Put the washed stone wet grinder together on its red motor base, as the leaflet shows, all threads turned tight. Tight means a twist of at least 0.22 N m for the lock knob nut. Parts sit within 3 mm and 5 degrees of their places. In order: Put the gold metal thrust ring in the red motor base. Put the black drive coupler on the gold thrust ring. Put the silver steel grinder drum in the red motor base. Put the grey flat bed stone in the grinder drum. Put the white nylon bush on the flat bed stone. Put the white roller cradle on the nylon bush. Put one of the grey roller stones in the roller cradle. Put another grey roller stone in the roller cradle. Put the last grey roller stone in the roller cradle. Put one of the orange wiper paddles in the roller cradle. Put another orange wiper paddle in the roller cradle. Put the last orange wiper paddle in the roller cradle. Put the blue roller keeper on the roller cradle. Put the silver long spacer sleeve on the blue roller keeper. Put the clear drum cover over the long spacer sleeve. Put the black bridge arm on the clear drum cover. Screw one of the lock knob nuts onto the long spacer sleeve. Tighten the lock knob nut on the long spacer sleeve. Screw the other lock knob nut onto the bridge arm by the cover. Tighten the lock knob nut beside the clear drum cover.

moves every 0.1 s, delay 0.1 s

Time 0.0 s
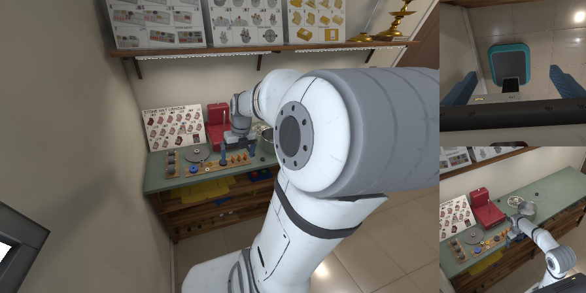C538 R517605363500600500596500527110e525515276

hold
B501500497
B503500490
B506500479
B510500465
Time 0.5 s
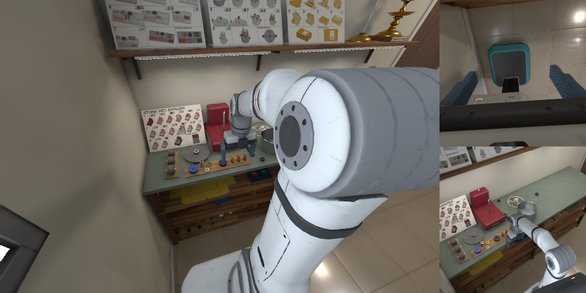C538 R517605363500600500596500527110e525515276

R501500501 B513500452
B516499439
B518499426
B521498416
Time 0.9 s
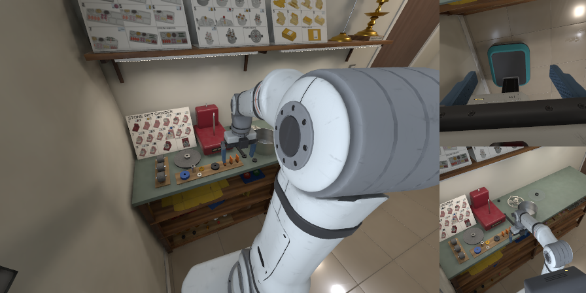C538 R517605363500600500596500527110e525515275

R501501501 B522498406
B524497397
R501500500 B526495390
B526495389
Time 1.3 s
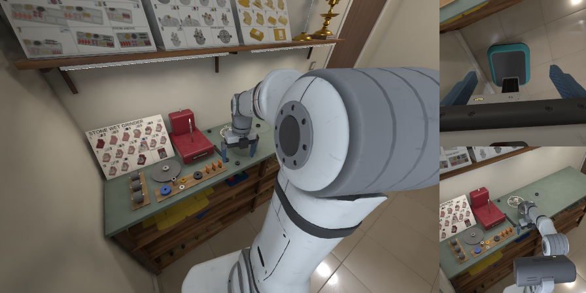C538 R517605363500600500596500527110e524515275

R500500500500501500500 B526495388
B527492389
B528489396
B525493404
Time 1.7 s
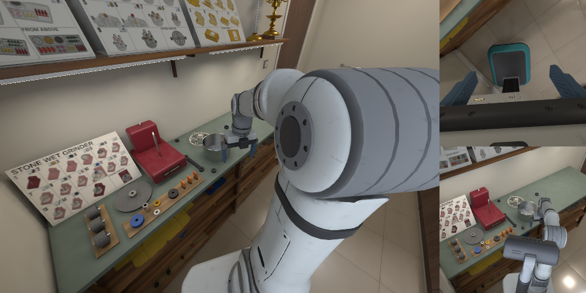C538 R517605363500600500596500526110e524515274

B521494410
B523488429
B522486443
B516490451
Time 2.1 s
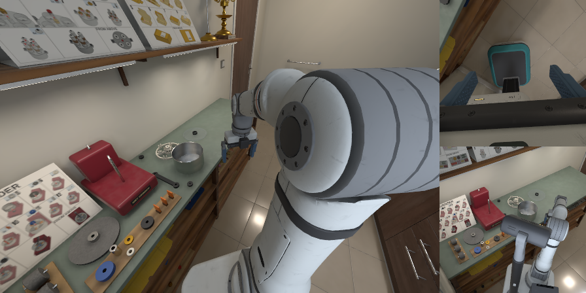C538 R517605362500600500596500527110e524515274

R495497492 B516487459
R499500500500499500500 B514484471
B509486478
B506485483
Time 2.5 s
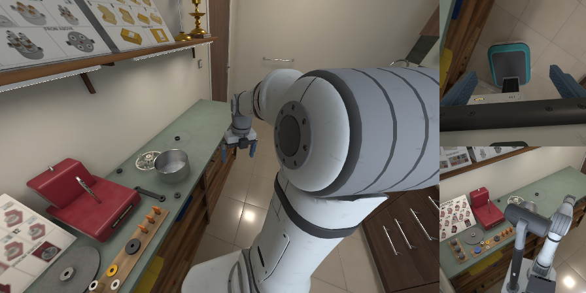C538 R516606362500600499596501527110e524515274

R498497496
B501484501
R500500500 B502484510
B505484522
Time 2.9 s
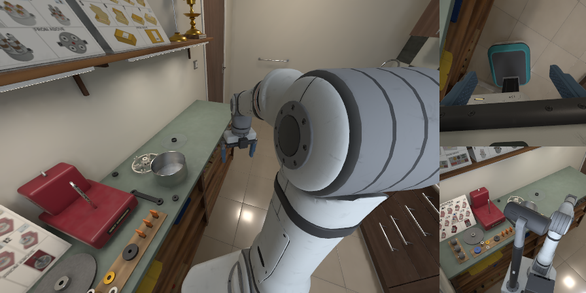C538 R516605363500600500596500527110e524515276

B508484538
B510485557
R499500500 B513485575
R499500499 B516487591
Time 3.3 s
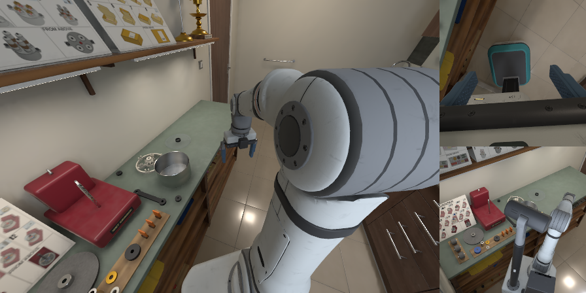C538 R516605363500600500596500527110e525515275

B518488605
R498501501500499500500 B520489618
B522490629
B525493636
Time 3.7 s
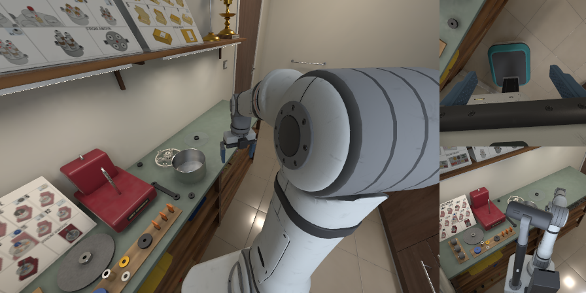C538 R516605363500600500596500528110e525515276

B526494641
R500500500 B526494644
B528498645
B528500644
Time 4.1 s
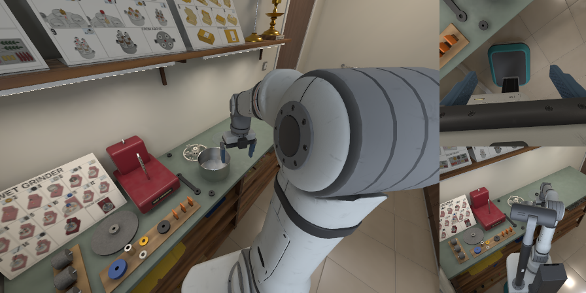C538 R515605363499600500596501528110e524515276

B524497639
B524500631
R502498498 B526507607
B523504594
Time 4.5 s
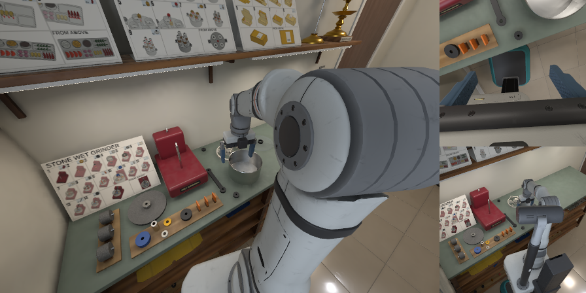C538 R515605363499600500596501528110e524515276

B519501585
R509497495 B519506571
B515507558
B510504547
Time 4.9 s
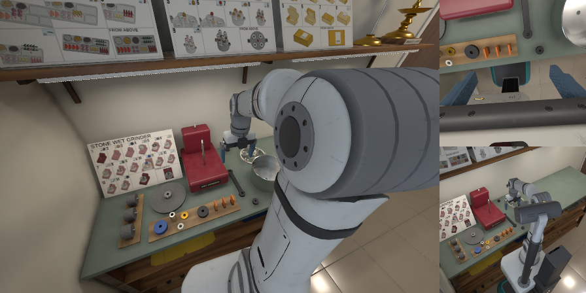C538 R516605362500600500596500528110e526515275

R507498497 B507506535
R501499500500501500500 B504508519
hold
R503500499
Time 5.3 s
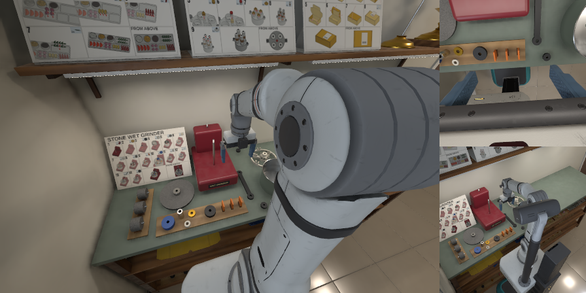C538 R517605363500600499596500527110e526515275

hold
hold
hold
hold
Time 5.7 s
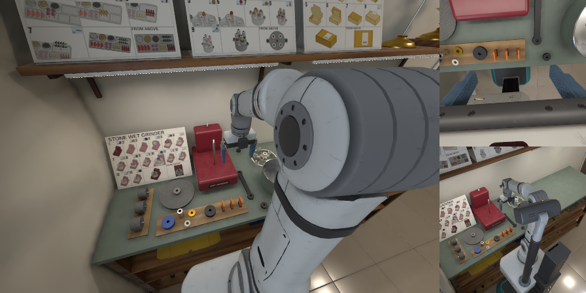C538 R517605363500600500596500527110e525515276

hold
hold
hold
hold
R495505497499502500500 B500500500
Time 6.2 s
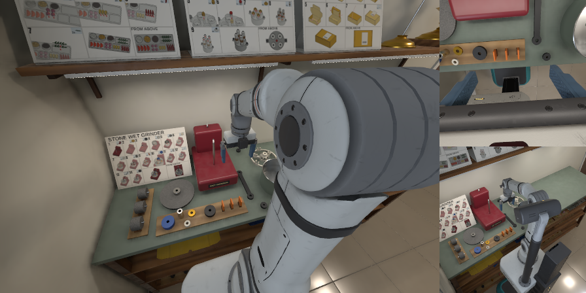C538 R516605363500600500596500527110e524515276

R488511495497504499460
R479519492495508499460
R472526488493512499460
R464533484489517499460
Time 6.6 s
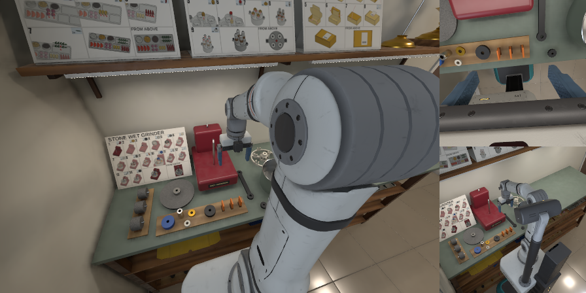C538 R511610361501600495598500521101e524515279

R458537482486521499460
R455540481484524501466
R455540481483526503500
R456540481483527504500
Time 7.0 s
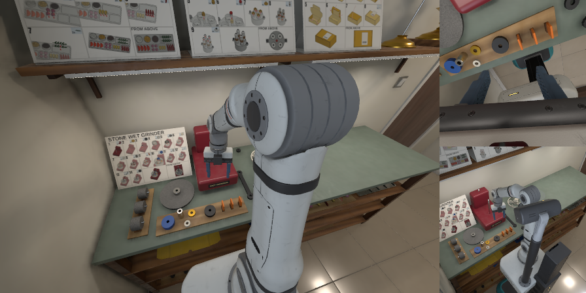C538 R494625353498597476600500491065e518518293

R456540481484527506500
R457542481485526508500
R460543483486525509500
R466543486488522508500
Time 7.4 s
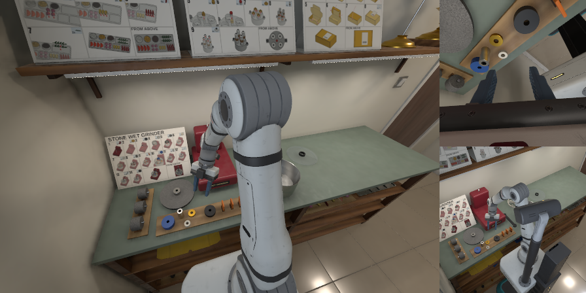C538 R475643345478588458588500453049e510524310

R473541489491518507500
R482535493495513506500
R491529497497509505500
R497520499
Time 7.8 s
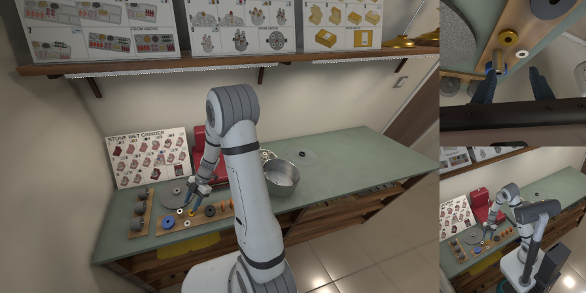C538 R463661340458578454573499432049e504533325

R499513500500502501500
hold
hold
R501500500
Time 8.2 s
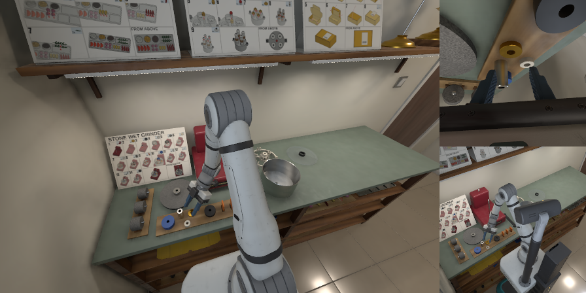C538 R462667339454577455570500428049e503537330

hold
R500501500
R500504501
R501509501
R501513502
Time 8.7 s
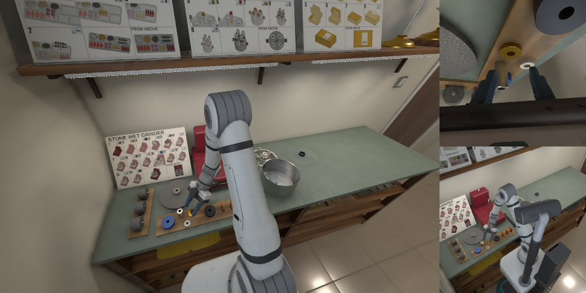C538 R462668340454577455570500428049e502538331

R501515501
R501512500
R501509500
R500505501500500500500
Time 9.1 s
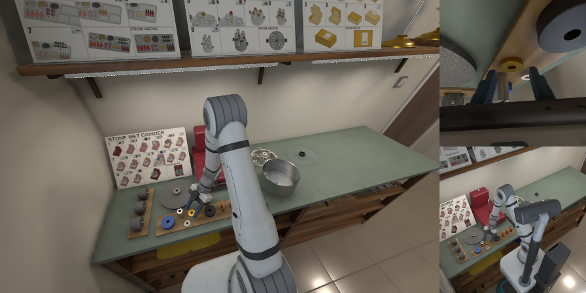C538 R463674340454577455570500428049e501542335

R500502501
R500501500
R500500499500500500475
hold
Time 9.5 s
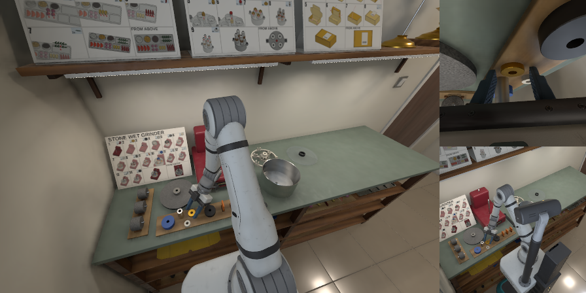C538 R463675340454577455570500428049e501543337

R500500500
hold
hold
hold
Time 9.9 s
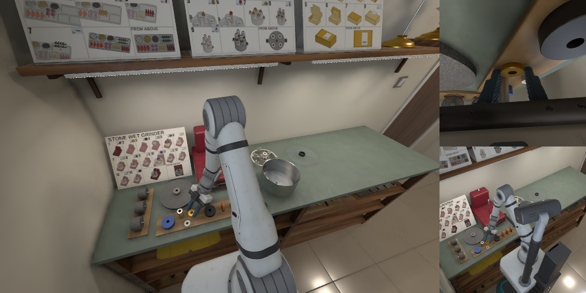C538 R463675340454577455570500428035e501543336

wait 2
R500493500
R500486501
R501476502
R502467504
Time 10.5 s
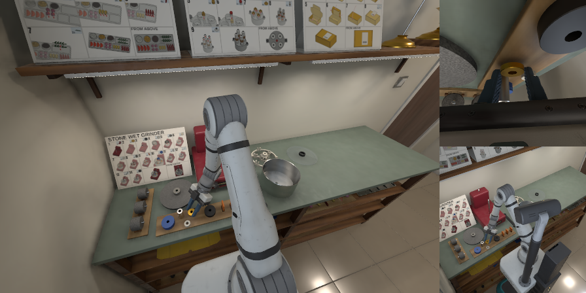C538 R463672340454577455570500428035e502541334

R503458508
R505450513
R508446521
R511445527
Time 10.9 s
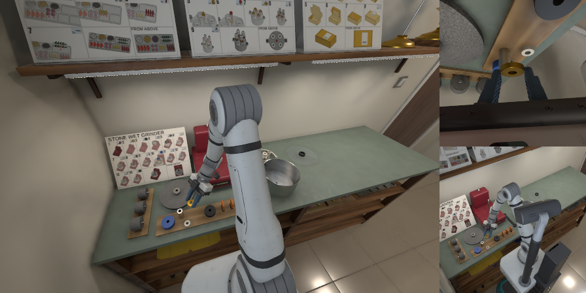C538 R464655344454577455570500428035e507531323

R513446533
R515448537
R516451540
R517455543
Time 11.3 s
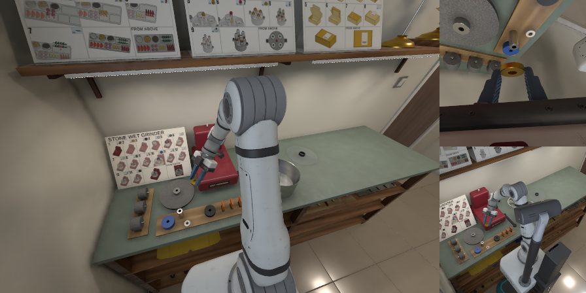C538 R470631358454577455570500428035e514526316

R518459546
R519463548
R519470550
R519477550
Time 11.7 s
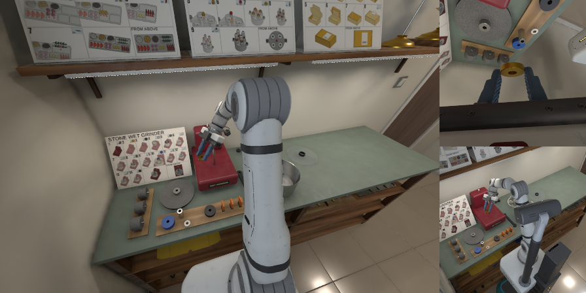C538 R478613377454577455570500428035e517528320

R518484546
R516489541
R513495533
R510500525
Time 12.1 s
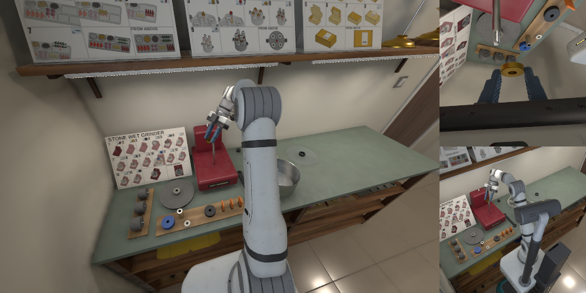C538 R485604397454577455570500428035e520537333

R506505514
R502507506
hold
R500501500
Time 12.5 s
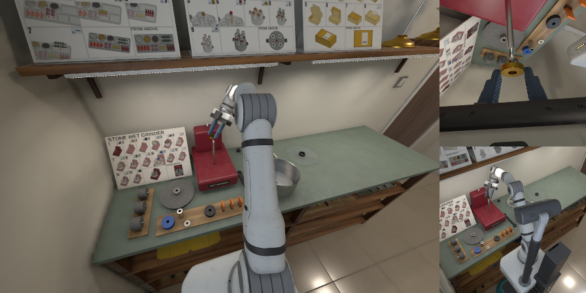C538 R488606404454577455570500428035e521542340

hold
hold
R501503500
R501507500
R501510500
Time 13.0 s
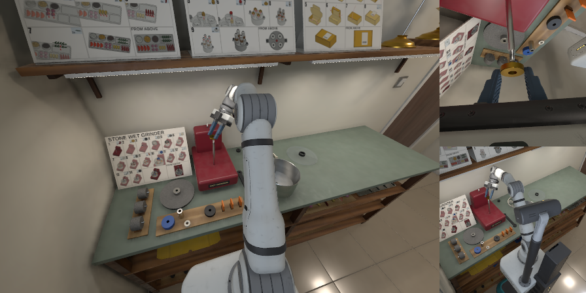C538 R489607404454577455570500428035e521542340

R500511500
R500511500
R500511500
R500510500
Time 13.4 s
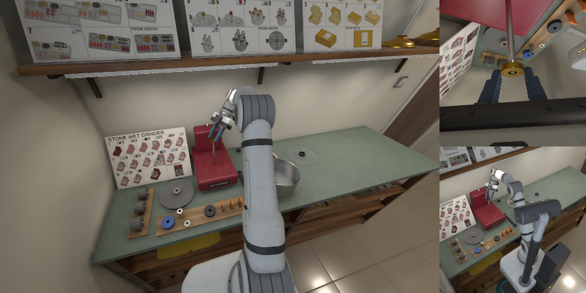C538 R489611404454577455570500428035e521543341

R500511499
R500515499
R500519500
R500526500
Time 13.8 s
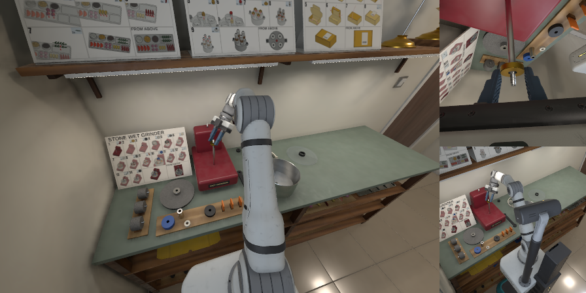C538 R489617404454577455570500429035e521544342

R500533500
R500536500
R500537500
R500537500
